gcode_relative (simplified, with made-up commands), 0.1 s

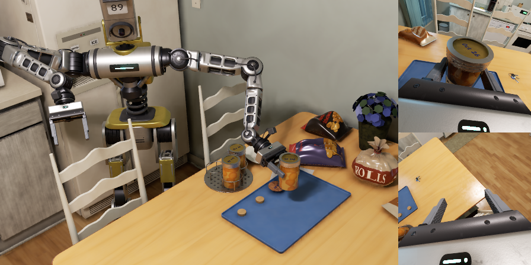R 543 -118 388, 68 21 -71, 30 -95 0, 89. L 447 623 165, 73 62 -27, 65 -76 0, 74. Base. Camera 1858 373 1148, -87 -4 -50, -2 100 -6

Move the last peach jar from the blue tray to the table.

T2 G91 G1 X3.0 Y-21.2 Z0.6 A0.2 B0.1 C-2.7 S64.3
